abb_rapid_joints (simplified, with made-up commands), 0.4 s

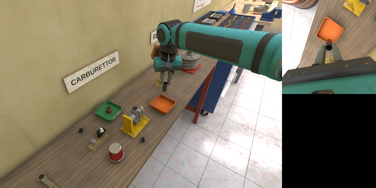R joints -17 -2 100 0 82 27, 611 164 140, 0 -1 -100, 18 98 -1, 21. Camera 72 421 563, 74 -19 -64, -26 -97 -1
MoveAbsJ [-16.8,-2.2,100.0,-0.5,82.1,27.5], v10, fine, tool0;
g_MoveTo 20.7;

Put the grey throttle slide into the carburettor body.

MoveAbsJ [-26.6,-3.4,98.7,-0.3,84.7,64.7], v300, fine, tool0;
g_MoveTo 14.8;
